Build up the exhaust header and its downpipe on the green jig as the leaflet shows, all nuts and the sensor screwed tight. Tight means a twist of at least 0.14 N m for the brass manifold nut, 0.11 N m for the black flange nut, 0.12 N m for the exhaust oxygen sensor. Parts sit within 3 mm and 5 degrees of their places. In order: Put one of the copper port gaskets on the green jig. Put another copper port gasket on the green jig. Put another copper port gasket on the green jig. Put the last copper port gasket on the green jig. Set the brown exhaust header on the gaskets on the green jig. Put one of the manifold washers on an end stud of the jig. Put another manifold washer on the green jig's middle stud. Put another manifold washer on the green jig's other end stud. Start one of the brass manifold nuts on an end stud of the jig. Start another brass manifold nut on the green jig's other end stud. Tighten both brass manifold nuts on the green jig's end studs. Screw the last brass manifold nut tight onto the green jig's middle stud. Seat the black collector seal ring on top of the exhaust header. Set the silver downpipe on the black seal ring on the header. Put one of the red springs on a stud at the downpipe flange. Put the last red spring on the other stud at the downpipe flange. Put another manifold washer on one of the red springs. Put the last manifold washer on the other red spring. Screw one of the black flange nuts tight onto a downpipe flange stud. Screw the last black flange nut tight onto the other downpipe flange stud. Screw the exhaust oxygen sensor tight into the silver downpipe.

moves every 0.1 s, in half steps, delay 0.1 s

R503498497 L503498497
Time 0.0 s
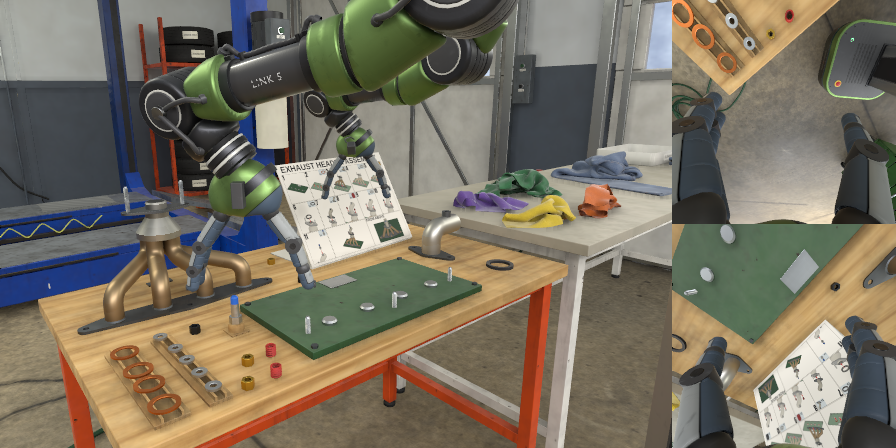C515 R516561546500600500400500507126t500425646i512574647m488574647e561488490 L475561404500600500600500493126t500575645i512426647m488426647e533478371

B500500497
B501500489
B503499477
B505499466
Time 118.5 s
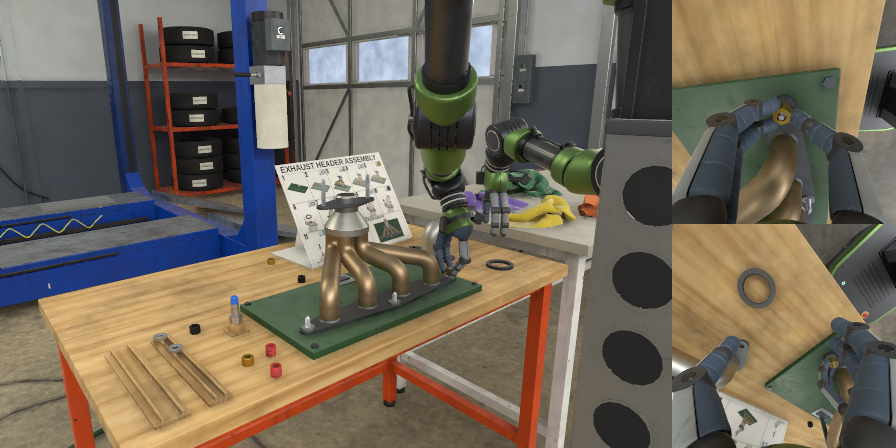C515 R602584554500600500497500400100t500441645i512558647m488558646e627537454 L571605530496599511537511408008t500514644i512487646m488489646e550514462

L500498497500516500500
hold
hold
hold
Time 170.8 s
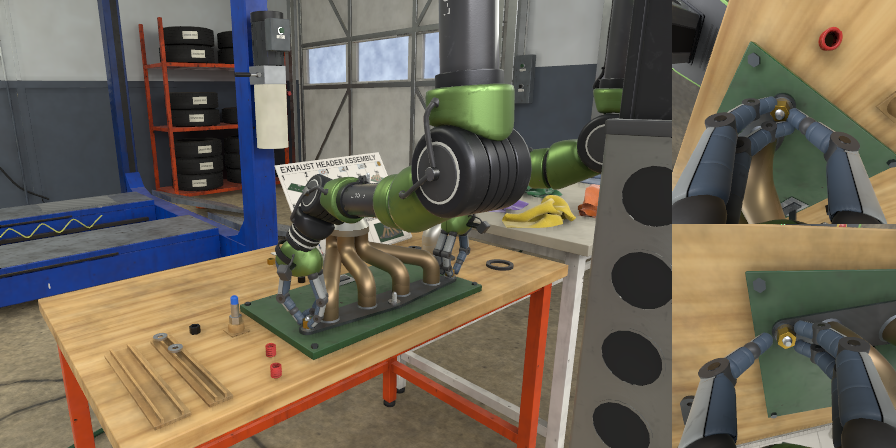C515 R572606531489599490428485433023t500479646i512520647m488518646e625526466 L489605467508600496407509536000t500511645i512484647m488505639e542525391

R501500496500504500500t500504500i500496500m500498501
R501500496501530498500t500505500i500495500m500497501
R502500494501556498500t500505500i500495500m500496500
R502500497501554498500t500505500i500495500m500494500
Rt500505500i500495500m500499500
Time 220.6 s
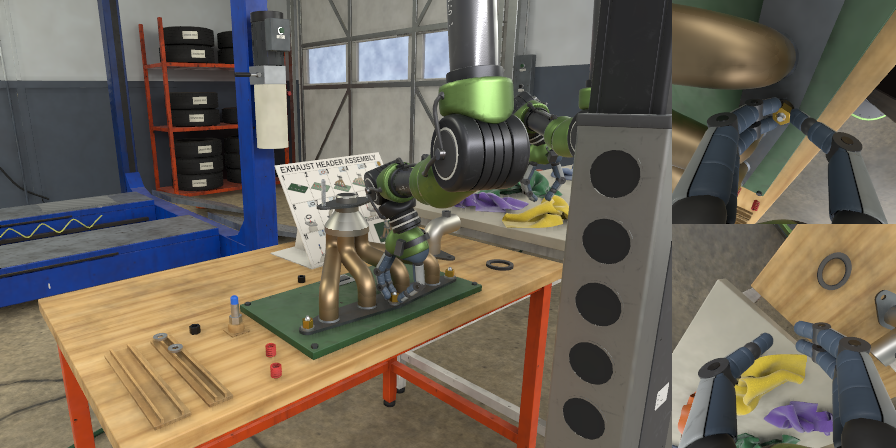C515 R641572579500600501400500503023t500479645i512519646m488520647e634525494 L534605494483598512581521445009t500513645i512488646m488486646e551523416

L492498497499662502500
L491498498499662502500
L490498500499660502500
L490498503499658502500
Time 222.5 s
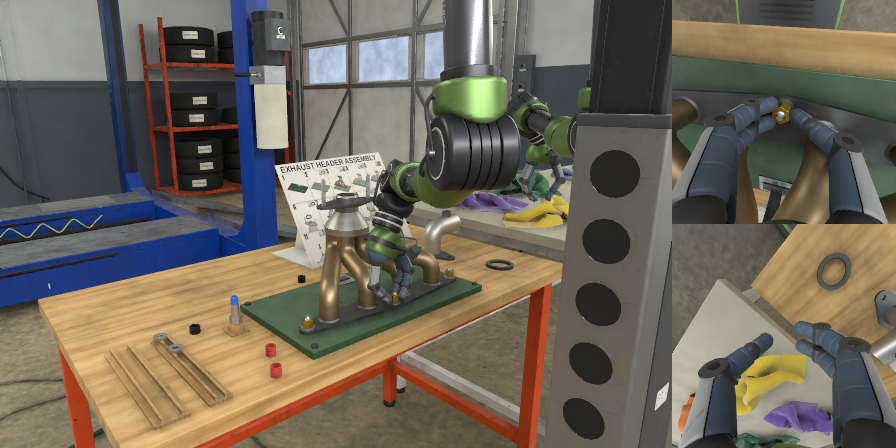C515 R641572579500600501400500503023t500479645i512519646m488520647e634525494 L533605493516598512422520440014t500515645i512484647m488483646e548523415

L502486497500432500500i500498499
L505488497500392500500m500498500
L508492496500366500500
L508496496498350499500m500497500
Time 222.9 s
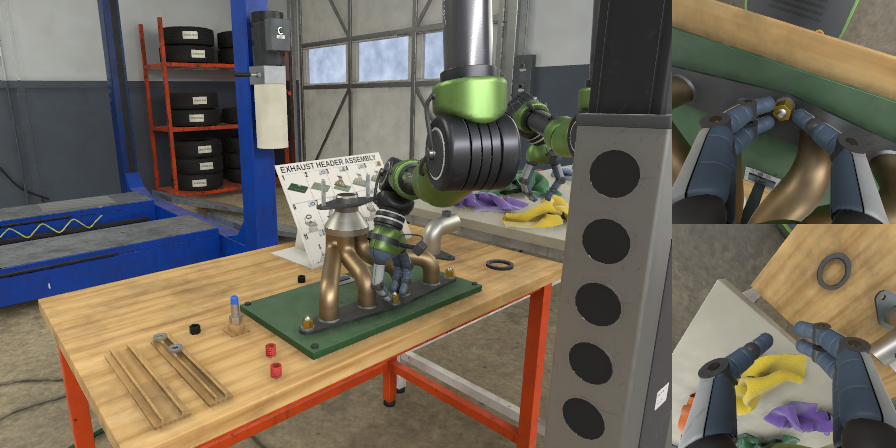C515 R641572579500600501400500503023t500479645i512519646m488520647e634525494 L533604493512598517441521422019t500518645i512482646m488482646e548523416

L508498496498344499500
L507498498498342499500i500501501m500501500
L507500501498342499500i500499501m500502500
L507500501498342499500
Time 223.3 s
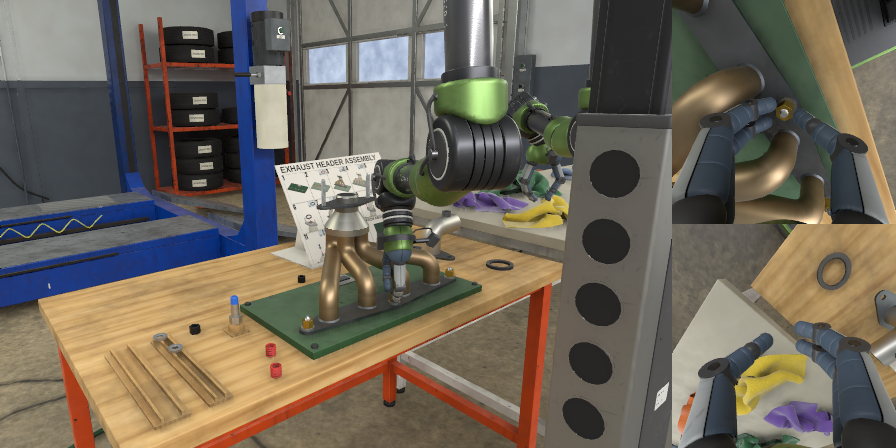C515 R641572579500600501400500503023t500479645i512519646m488520647e634525494 L534603493496598521516521404020t500519645i512483646m488480646e549524417

L507500501500342497500i500498500
L506498502500340497500
L505498504500340497500
L505502504500340497500t500501500
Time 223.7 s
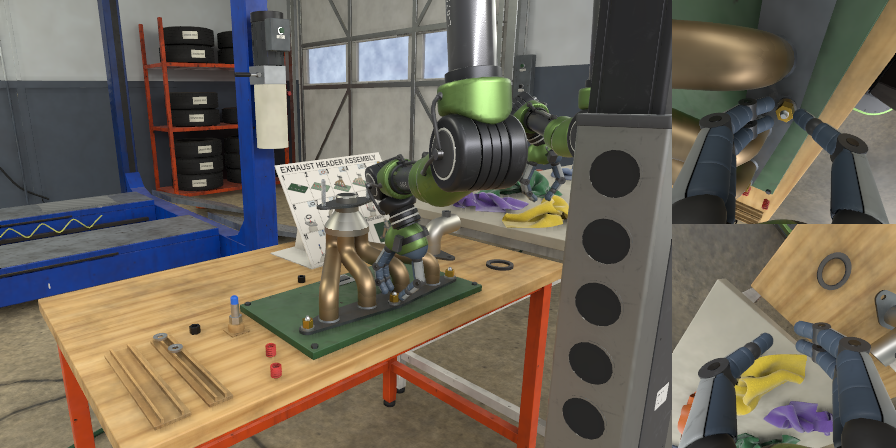C515 R641572579500600501400500503023t500479645i512519646m488520647e634525494 L534603494482598511583521448021t500519645i512481647m488482646e551523416

L503506502501344498500m500499500
L502510501501354498500
L500510503501372498500
L500508503501412498500t500501501m500499501
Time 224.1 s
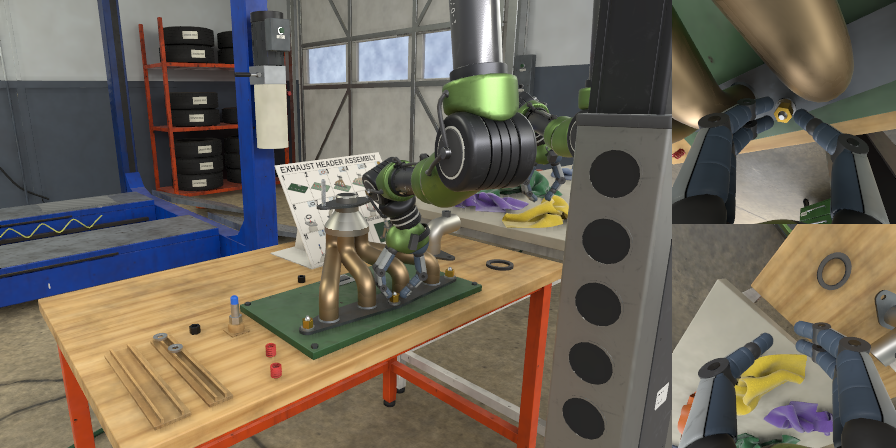C515 R641572579500600501400500503023t500479645i512519646m488520647e634525494 L534604494480598494594521526022t500520645i512480647m488481646e552523413

Lt500501500
L501502498502480501500
L501500498502494501500
hold
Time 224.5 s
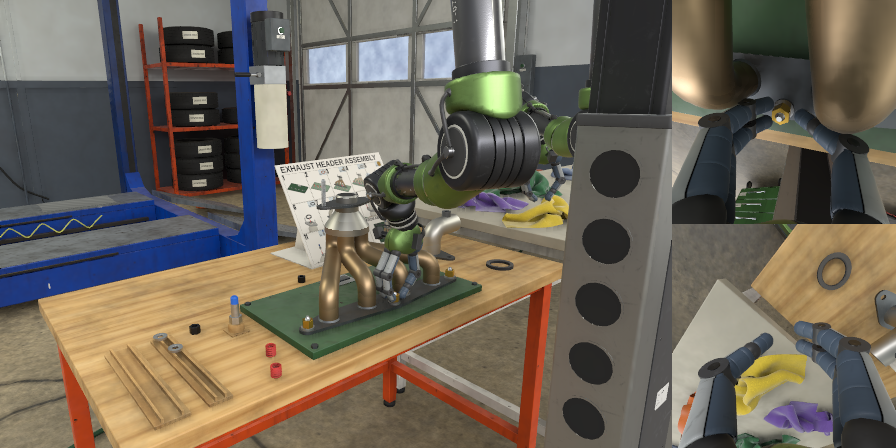C515 R641572579500600501400500503023t500479645i512519646m488520647e634525494 L534605495484598487578520560023t500521645i512481647m488480647e553522412

hold
L500500497500498500500t500497500i500504500m500505500
L500500497500494500500t500496501i500505500m500506500
Li500505500m500506500
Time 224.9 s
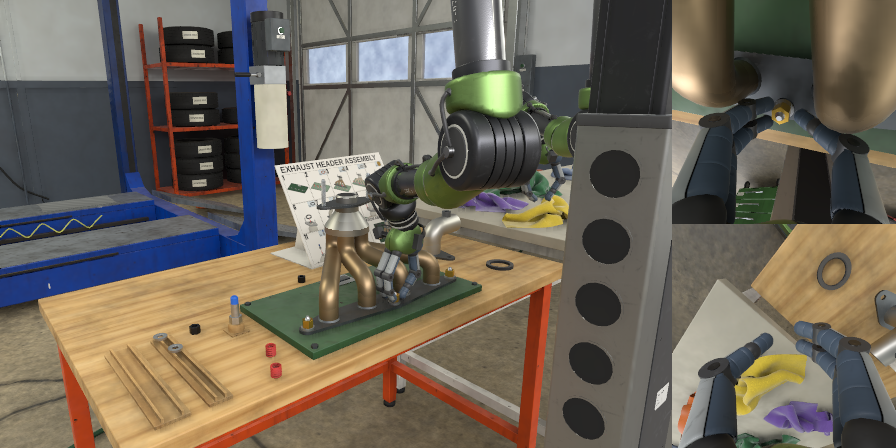C515 R641572579500600501400500503023t500479645i512519646m488520647e634525494 L535605495484598487577520561020t500519645i512482647m488482647e553522412

L498500499500494500500t500495500i500501500m500506500
Lt500494500i500499500m500501500
Lt500494500
Lt500496498i500504499m500505498
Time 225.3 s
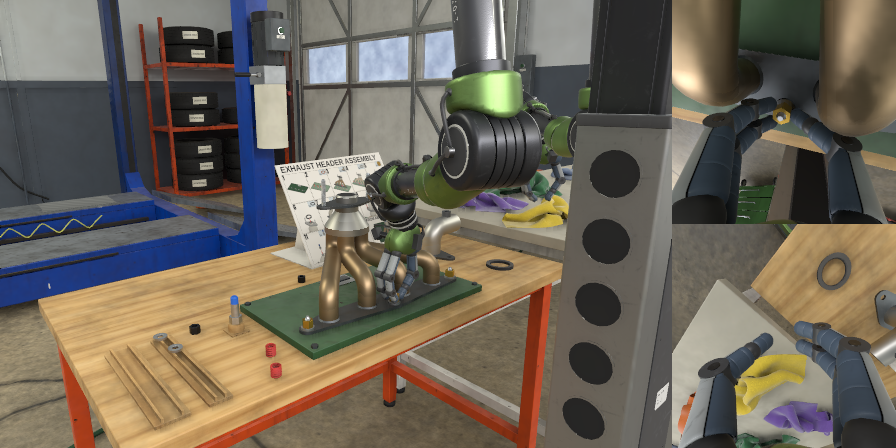C515 R641572579500600501400500503023t500479645i512519646m488520647e634525494 L534605494485598487575520563014t500515646i512484647m488486648e553522411

L501500498502506501500t500491495i500509497m500510496
L500500497502534501500t500486492i500514495m500515494
L501498496500568500500t500485493
L502498494500606500500t500490496i500507498m500509497
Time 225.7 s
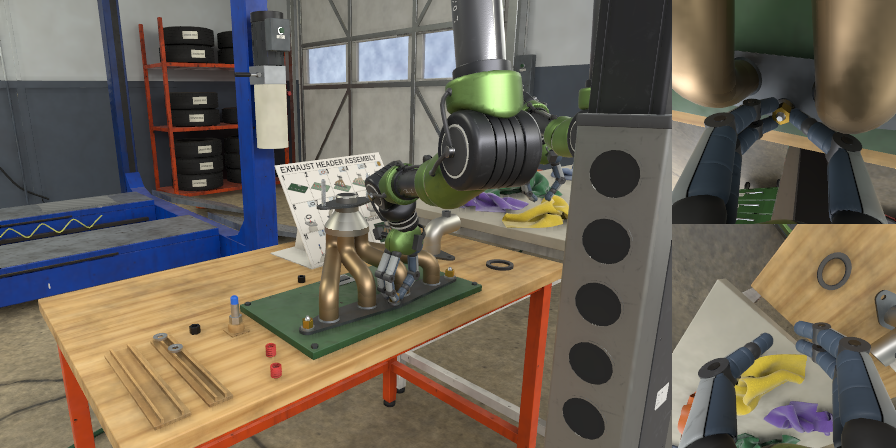C515 R641572579500600501400500503023t500479645i512519646m488520647e634525494 L534605494484598488577520560010t500513645i512486646m488488647e553522411

L501498493500634500500t500489496i500507498
L501498493501650498500t500487495i500508497m500509497
L499498492498658499500t500486494i500510496m500511496
L498498493498660499500t500485493m500511495
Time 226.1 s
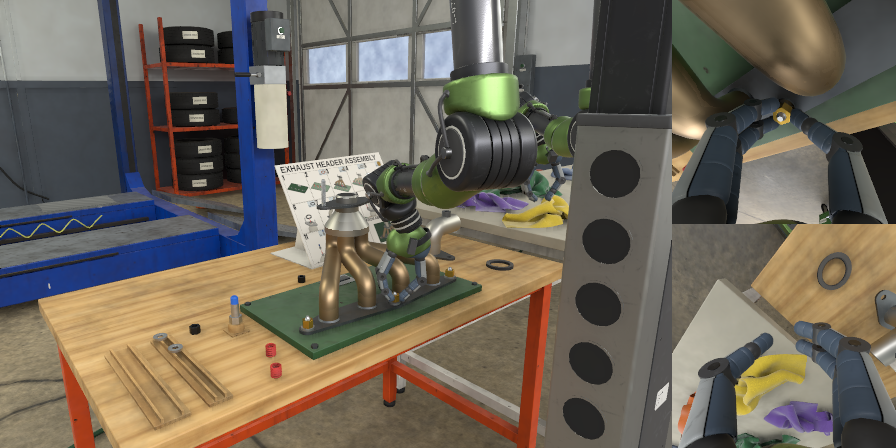C515 R641572579500600501400500503023t500479645i512519646m488520647e634525494 L534605494479598502598521494009t500514645i512487646m488488647e552523414

L495498493498662499500
L495498493498662499500
L494498495497662500500
L492498497497660500500
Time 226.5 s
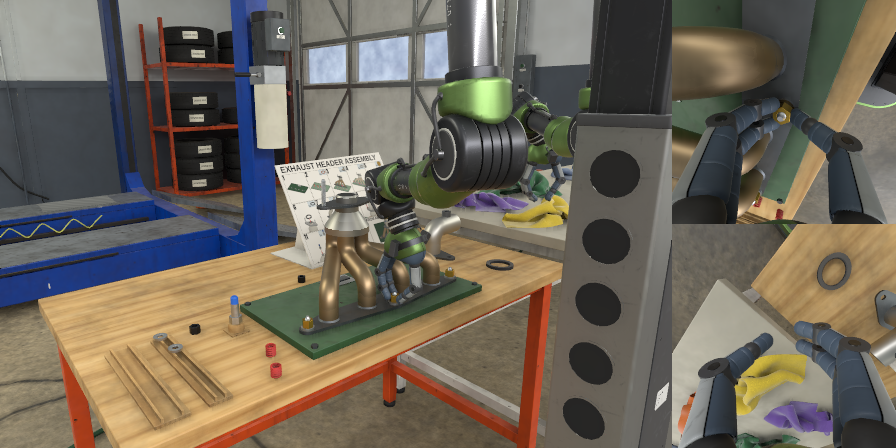C515 R641572579500600501400500503023t500479645i512519646m488520647e634525494 L534606493488598517560521422009t500514645i512487646m488489646e551523417

L491498498499660502500
L493498499499662502500
L492498501499660502500
L492498501498650503500
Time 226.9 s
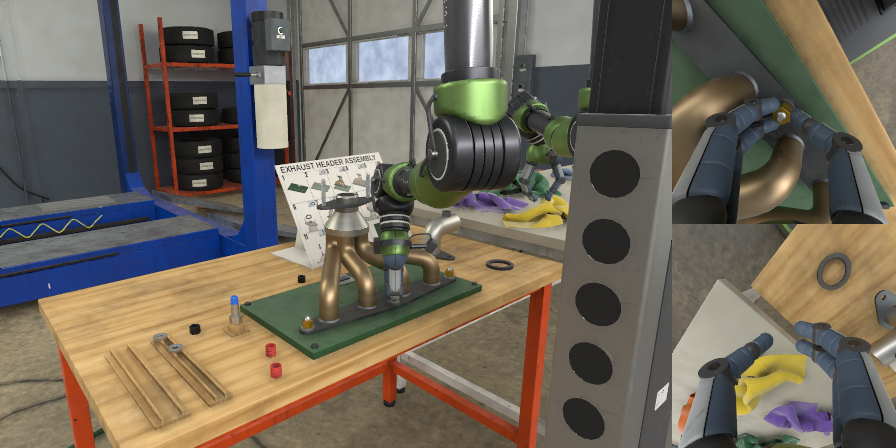C515 R641572579500600501400500503023t500479645i512519646m488520647e634525494 L533606493505598520481521404009t500514645i512487646m488489646e549524417

L493498502498630503500
L494498501500590503500
L497498500500550503500t500488495i500509496m500509496
Lt500491497i500507497m500507497
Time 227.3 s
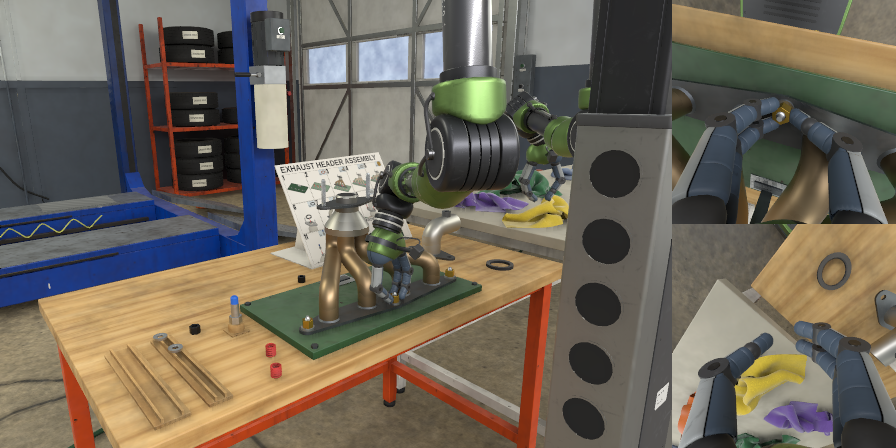C515 R641572579500600501400500503023t500479645i512519646m488520647e634525494 L533606493516598513426520435009t500513644i512486646m488488646e548523416

Lt500490496i500509496m500509496
Lt500491497i500508497m500508497
Lt500490496i500509497
L498498499500500500500t500492497i500507498m500507498
Lt500497499i500502499m500502499
L498498499500502500500t500501500i500499500m500499500
Lt500502500i500498500m500498500
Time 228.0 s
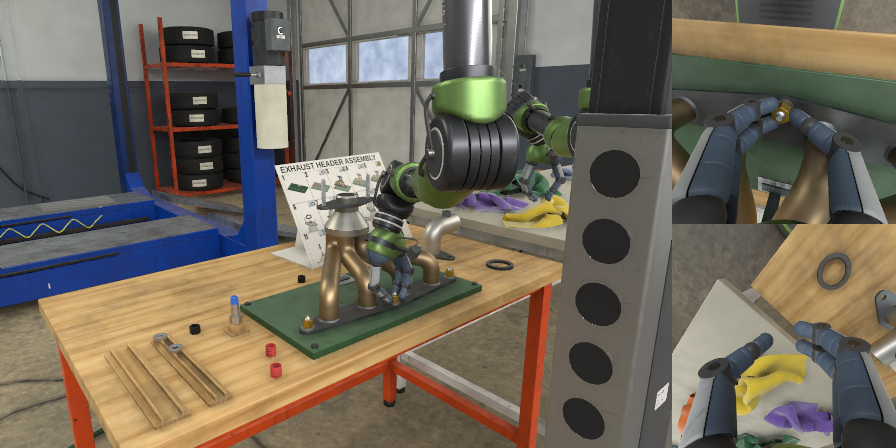C515 R641572579500600501400500503023t500479645i512519646m488520647e634525494 L533606493516598512423520439010t500513645i512485647m488487647e548523416

Lt500504500i500497500m500497500
L501498498t500505500i500497500m500496500
L501496498500494500500i500497499
L502490497500466500500t500503500m500497499
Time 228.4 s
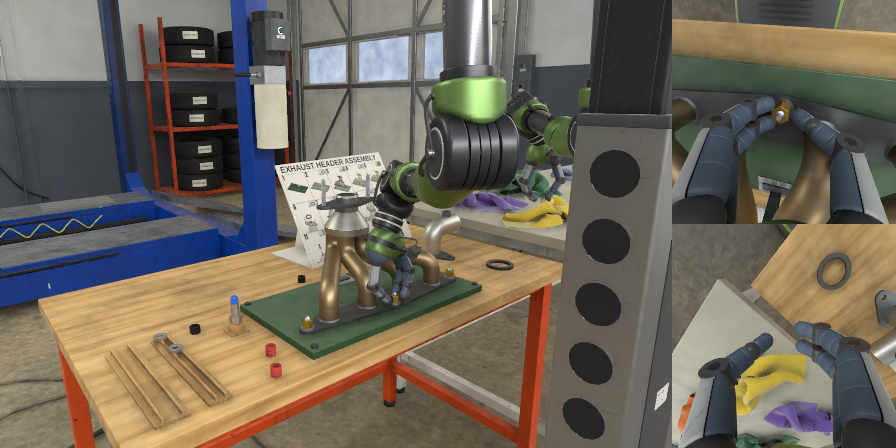C515 R641572579500600501400500503023t500479645i512519646m488520647e634525494 L532605493516598512422519440017t500517645i512482647m488484647e548523415

L502486497501432498500t500502500
L505488497501394498500t500501500i500501500m500498500
L507492495500366500500t500499500m500497500
L508496496498352499500t500499500
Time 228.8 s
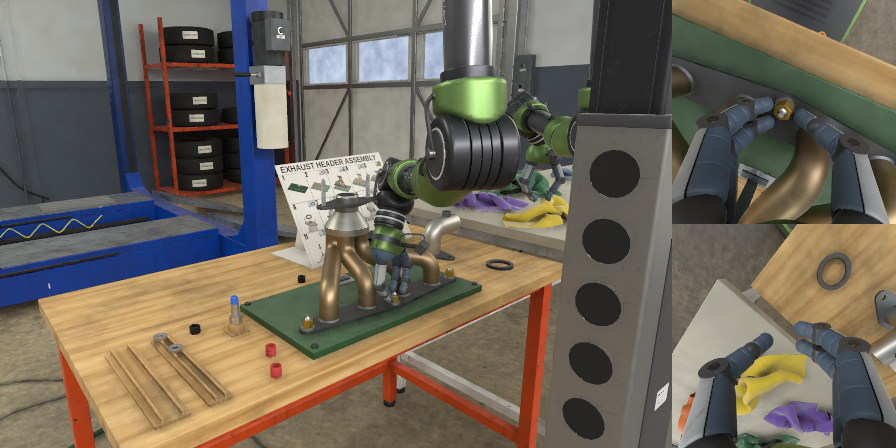C515 R641572579500600501400500503023t500479645i512519646m488520647e634525494 L533604493511598518449521417022t500520645i512480646m488482646e548523416

L508498496498344499500m500499500
L507498498498342499500t500501500
L507498501498342499500i500498501
L507500501498342499500i500497501
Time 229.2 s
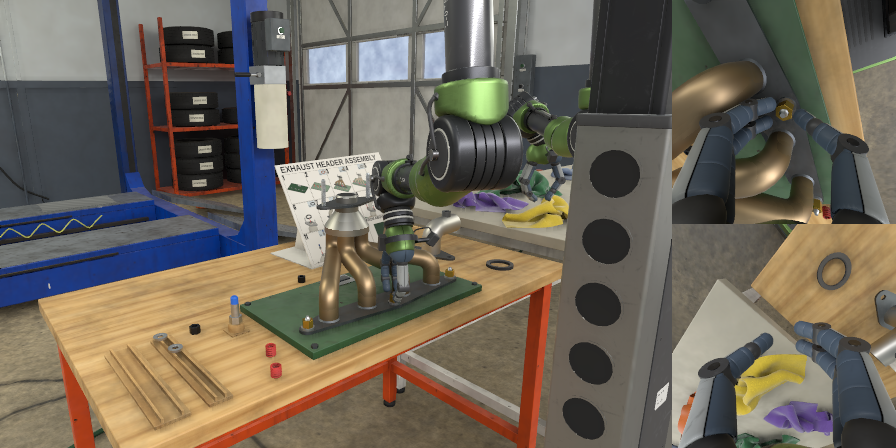C515 R641572579500600501400500503023t500479645i512519646m488520647e634525494 L534603493495598520527521406021t500520645i512482646m488480646e549524417

L507500501498342499500
L507500501498342499500
L504500501500340497500
L503502502500340497500
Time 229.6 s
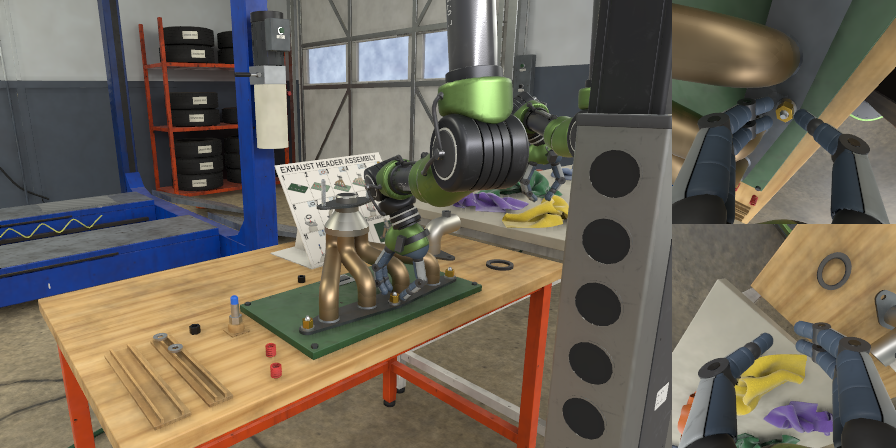C515 R641572579500600501400500503023t500479645i512519646m488520647e634525494 L534604494481598509588521457023t500520645i512480647m488480646e551523416

L502506504501342498500t500501501
L500508503501354498500m500499501
L500510503501374498500
L502508501501412498500
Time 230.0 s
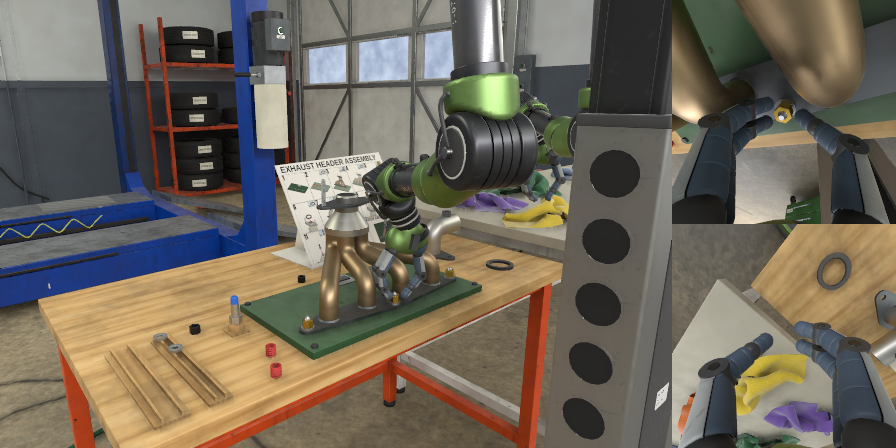C515 R641572579500600501400500503023t500479645i512519646m488520647e634525494 L534604494481598492591520535023t500521646i512481646m488480646e552523413

hold
hold
L498500499502494501500
hold
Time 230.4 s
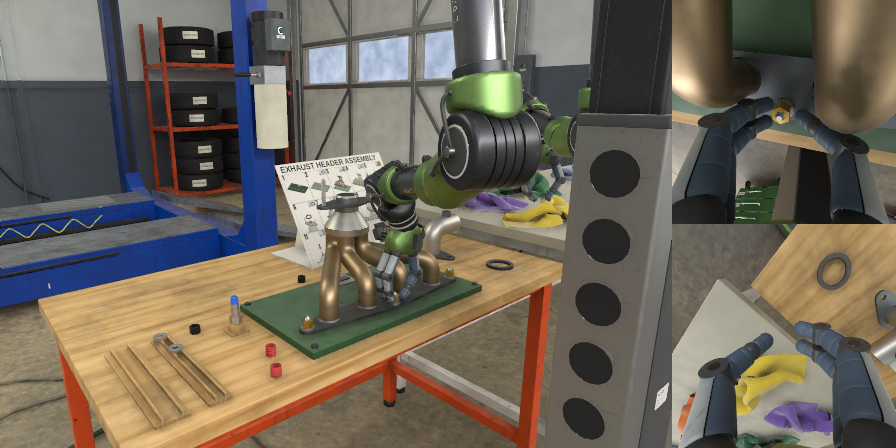C515 R641572579500600501400500503023t500479645i512519646m488520647e634525494 L535605494485598487577520560024t500521646i512480646m488480647e553522412

hold
L500500500502496501500t500495500i500504500m500505500
L500498500502494501500t500494500i500505500m500506500
Lt500494500i500505500m500506500
L500498500500496500500t500494500i500505500m500503500
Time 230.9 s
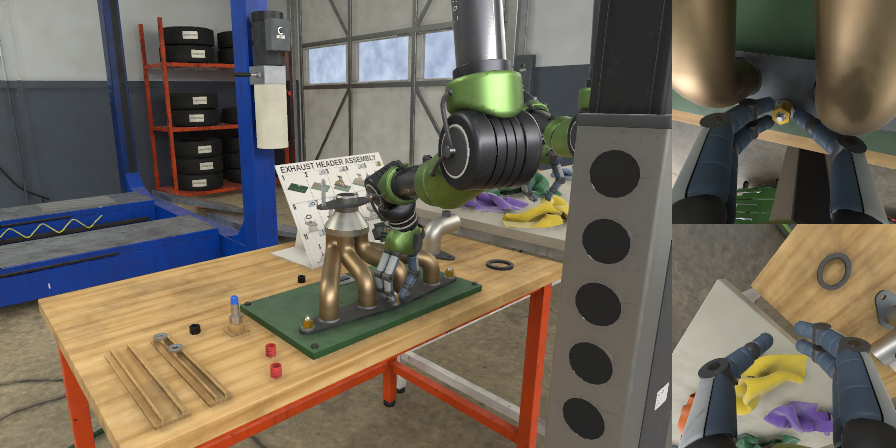C515 R641572579500600501400500503023t500479645i512519646m488520647e634525494 L534605495484598488576520561020t500519646i512482647m488482647e553522411

Lt500494500i500501500m500500499
L500500500500498500500t500494497i500505498m500506497
Lt500483491i500513494m500516493
Lt500474484i500522490m500524490
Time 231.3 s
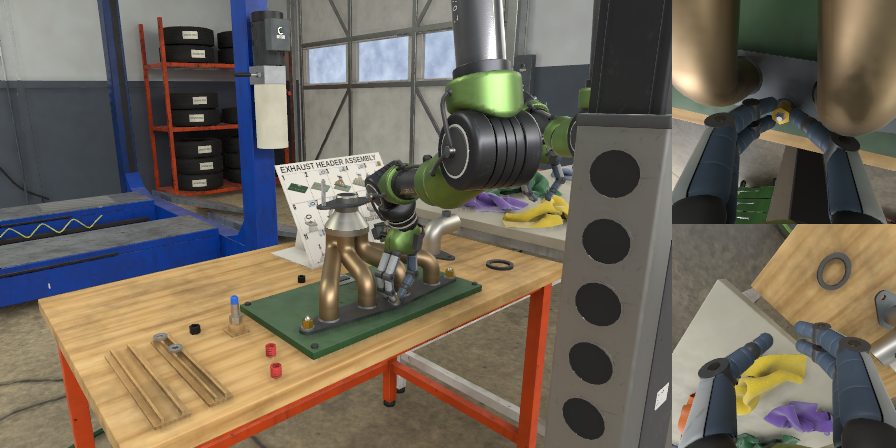C515 R641572579500600501400500503023t500479645i512519646m488520647e634525494 L534605495485598488575520563012t500514646i512485647m488484647e553522411

Lt500472483i500523489m500524489
L498498499500506500500
L500498497500530500500
L501498496500558500500
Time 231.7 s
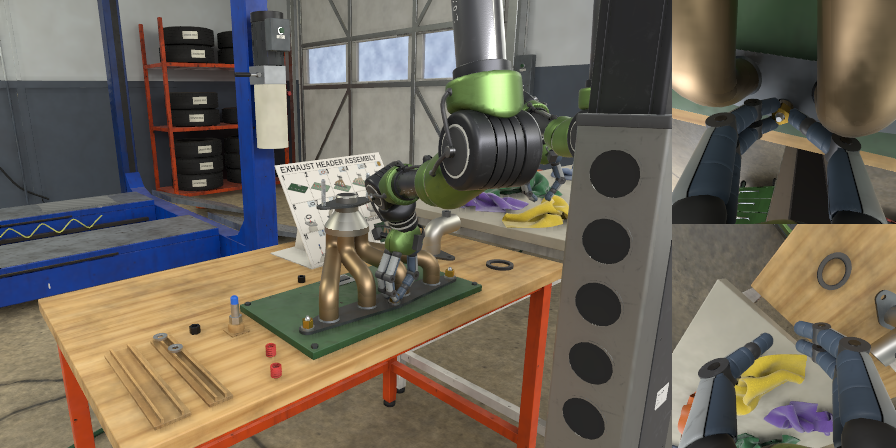C515 R641572579500600501400500503023t500479645i512519646m488520647e634525494 L535606495485598488575520563007t500512644i512487646m488488646e553522411

L501498496500590500500
L501498493500614500500
L501498493500630500500
L498498493500636500500
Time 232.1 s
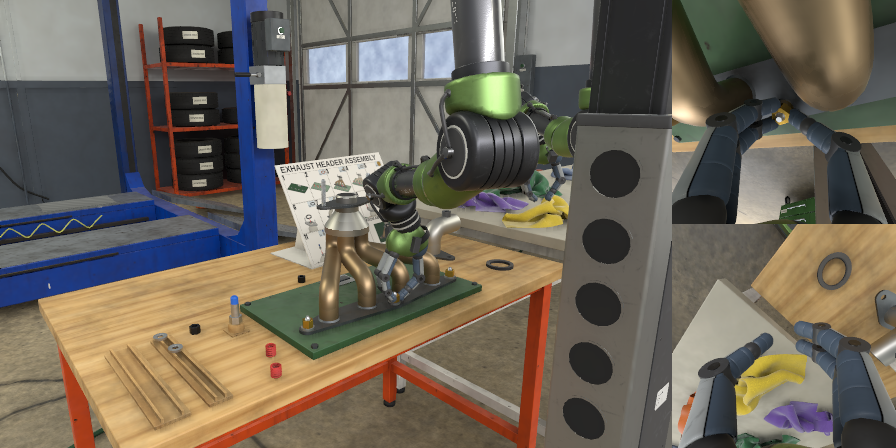C515 R641572579500600501400500503023t500479645i512519646m488520647e634525494 L535606494480598496595520523007t500512644i512488646m488488646e552522413

L498498493500638500500
L495498493500638500500
L495498493498638499500
L494498495498640499500
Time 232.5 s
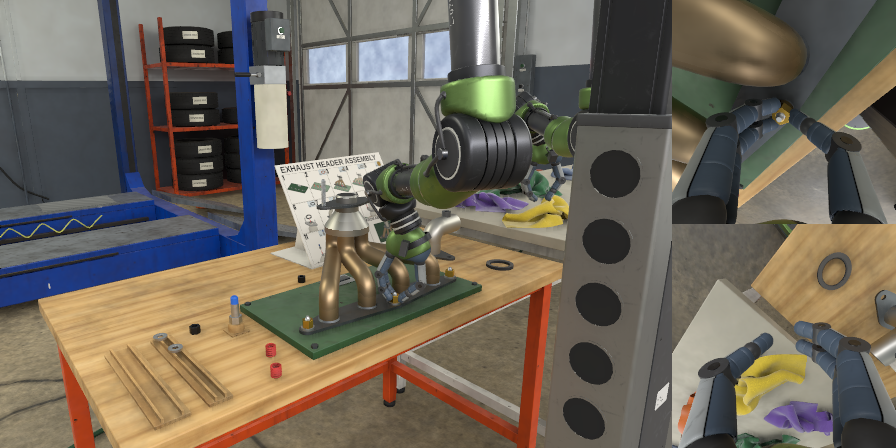C515 R641572579500600501400500503023t500479645i512519646m488520647e634525494 L535606493482598511586521454007t500512644i512488646m488488646e551523416

L492498497497640500500
L492498497499638502500
L493498499499626502500
L493498499499610502500
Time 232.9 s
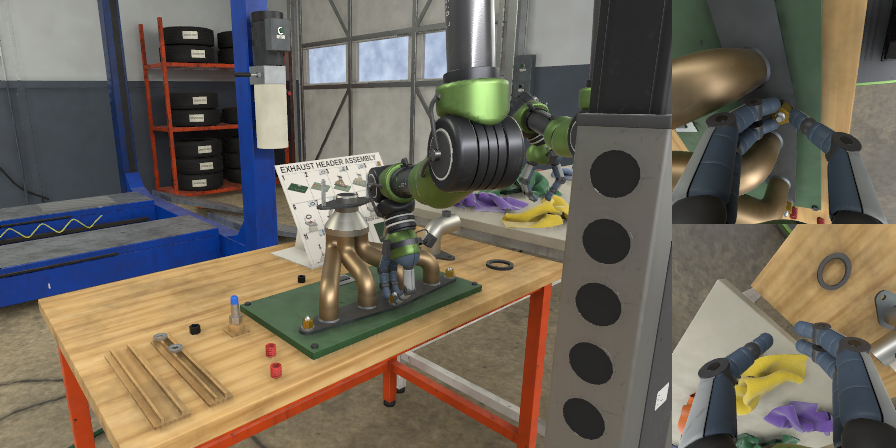C515 R641572579500600501400500503023t500479645i512519646m488520647e634525494 L534606493494598520533520408007t500512644i512488646m488488646e550524418

L494498501499578502500
hold
L497496500500520500500
hold
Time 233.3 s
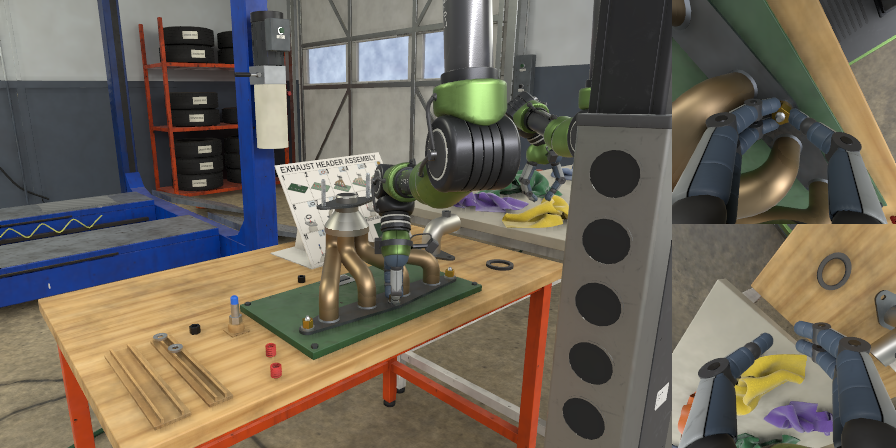C515 R641572579500600501400500503023t500479645i512519646m488520647e634525494 L533606493502598520495520402007t500512644i512488646m488488646e549524418

hold
hold
L497498500500526500500
L496498502500554500500
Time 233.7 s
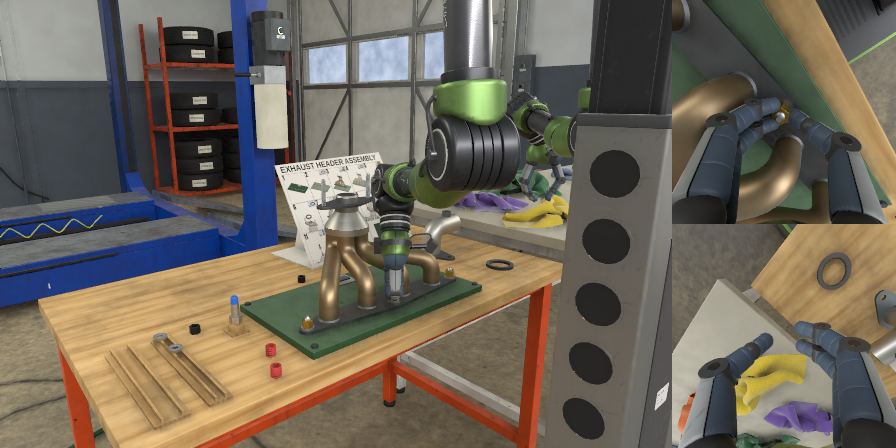C515 R641572579500600501400500503023t500479645i512519646m488520647e634525494 L533606493503598520492520402007t500512644i512488646m488488646e549524418

L495498503502586501500
L495496503502606501500
L495496503502610501500
L495496503500602500500
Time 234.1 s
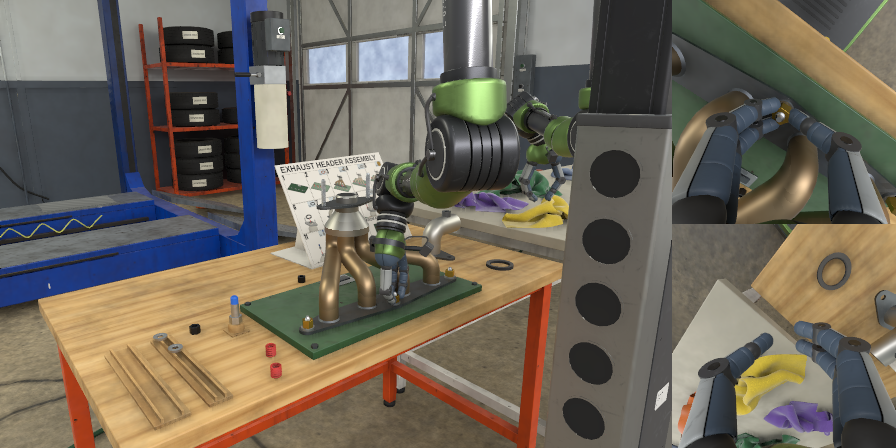C515 R641572579500600501400500503023t500479645i512519646m488520647e634525494 L533606493511598517452520415007t500512644i512488646m488488646e549524417

L496496502500572500500
Li500523488m500521490
L500498500502518501500
hold
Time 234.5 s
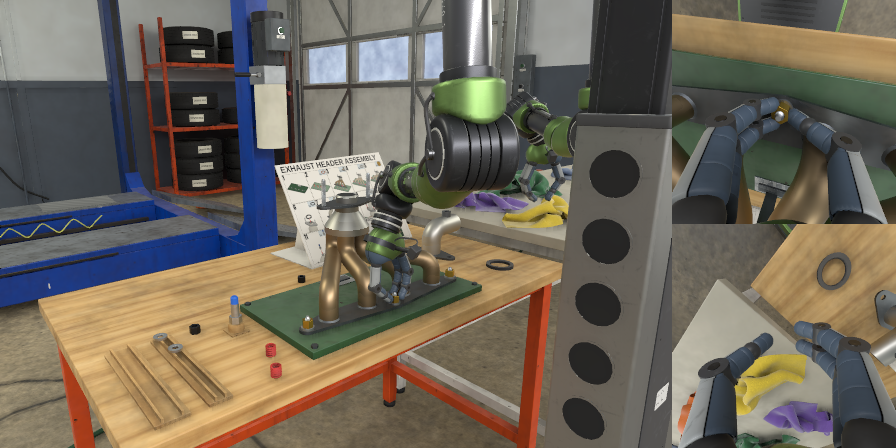C515 R641572579500600501400500503023t500479645i512519646m488520647e634525494 L532606493516598512424520438007t500511644i512486646m488489646e548523416

hold
hold
Lt500480490i500519491m500516493
L500496500500502500500t500493497i500507497m500505498
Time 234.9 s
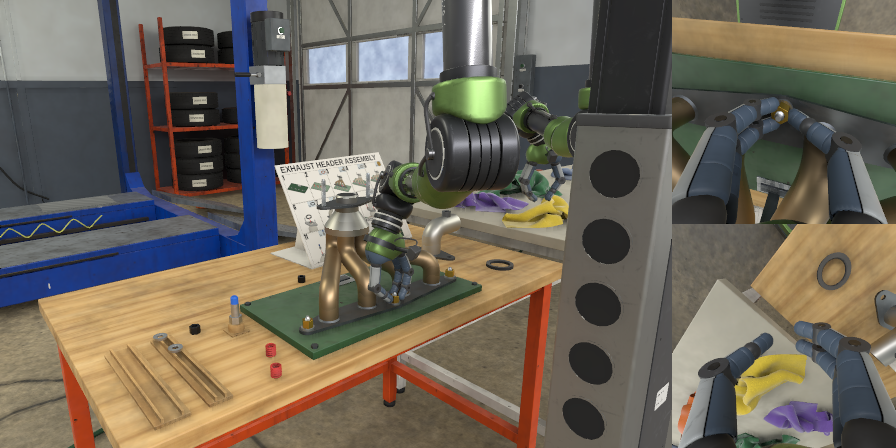C515 R641572579500600501400500503023t500479645i512519646m488520647e634525494 L532606493516598512423520439007t500511644i512486646m488489646e548523416

Lt500501500i500499500m500499500
Lt500502500i500498500m500498500
Lt500503500i500497500m500497500
L501496498500498500500t500503500i500497500m500496500
L502492497500474500500t500503500
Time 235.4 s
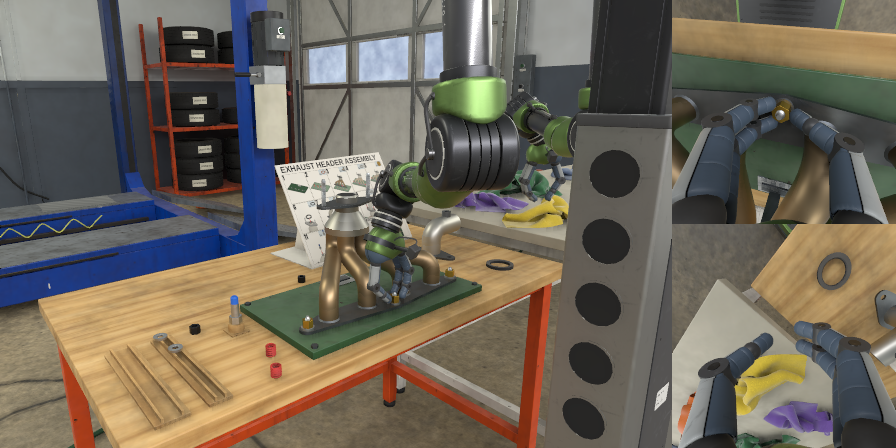C515 R641572579500600501400500503023t500479645i512519646m488520647e634525494 L532605494516598512423520439014t500515644i512482647m488486646e548523416

L504486495500444500500i500498499m500497499
L504488495500412500500i500499500
L505492497500390500500m500498500
L507500495500378500500
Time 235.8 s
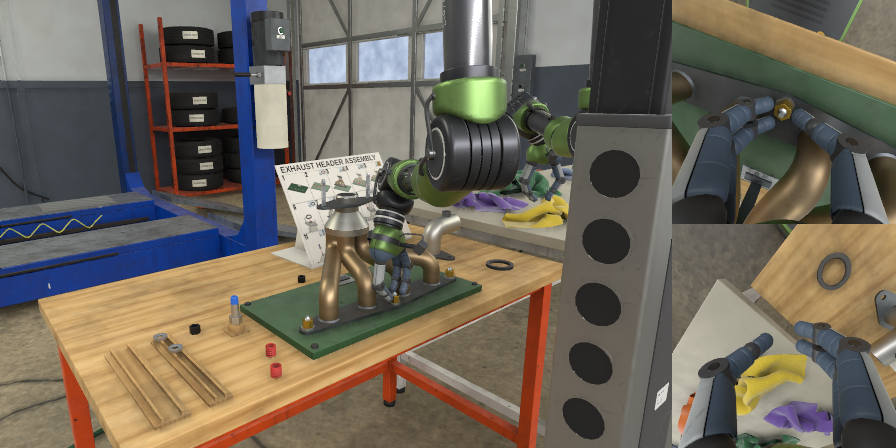C515 R641572579500600501400500503023t500479645i512519646m488520647e634525494 L533604493512598516444520420019t500518644i512480646m488483645e548523416

L507506495498374499500
L507510495498382499500t500501501
L506510499498396499500t500502501
L503508500498428499500t500501500i500498500
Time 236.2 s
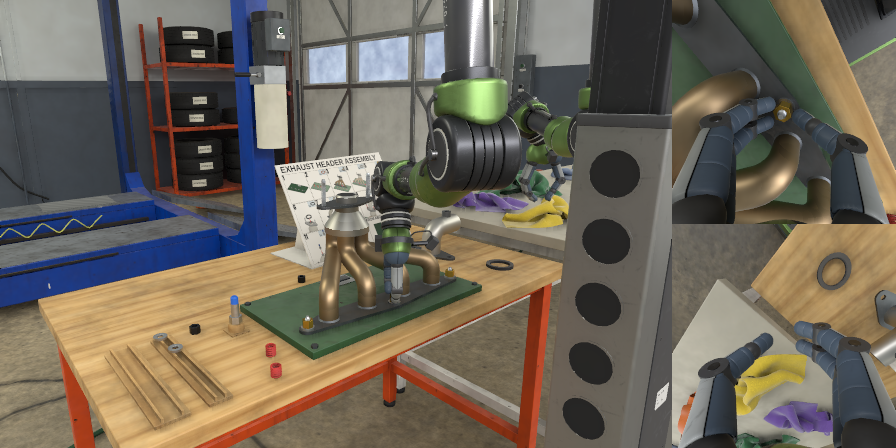C515 R641572579500600501400500503023t500479645i512519646m488520647e634525494 L533604493501598520497520402019t500518644i512482646m488482646e549524417

hold
L501502498
hold
L501500498500498500500
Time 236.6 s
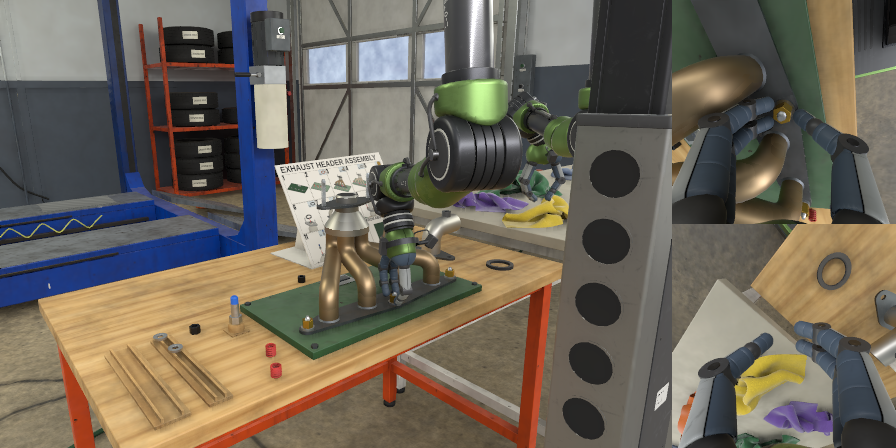C515 R641572579500600501400500503023t500479645i512519646m488520647e634525494 L534605493495598519527520406021t500519645i512481646m488482646e550524418

hold
Li500499500
hold
Lt500498501i500503500m500502501
L501498498500498503500t500497501i500504500m500503501
L502498497500496503500m500504501
Lt500496500i500504500m500505500
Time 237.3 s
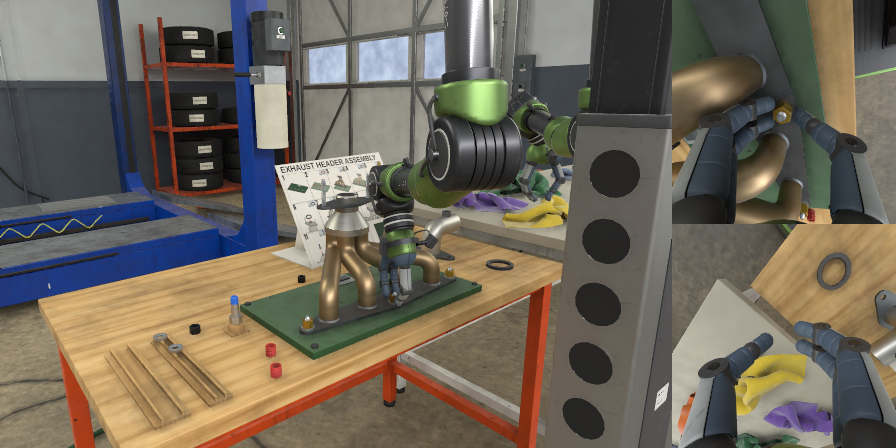C515 R641572579500600501400500503023t500479645i512519646m488520647e634525494 L534605493495598519528520406018t500518645i512482646m488483647e550524418

L502500497500496500500t500495500i500504500m500506500
Lt500495500i500499500m500501499
L501500498500498500500t500490495i500508497m500509496
Lt500480489i500516493m500518492
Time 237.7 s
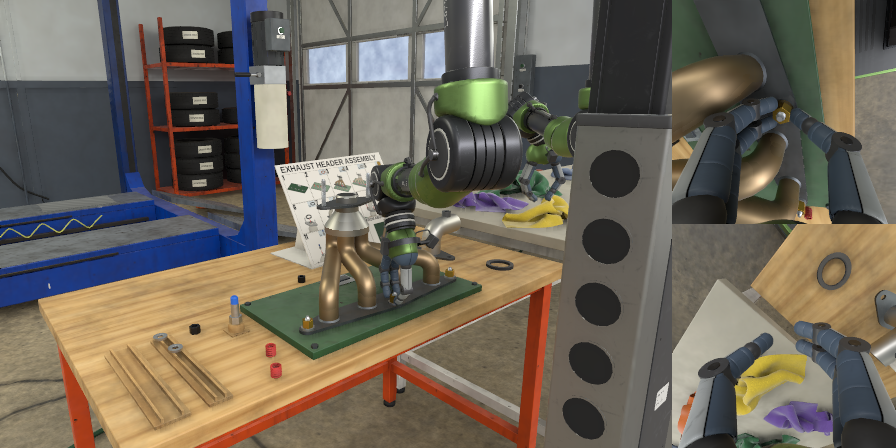C515 R641572579500600501400500503023t500479645i512519646m488520647e634525494 L534605493494598519530520407013t500514646i512484647m488485648e549524418

Lt500472482i500524489m500525488
L500498500
L500498500500506500500t500474484m500524488
L498496499500524500500
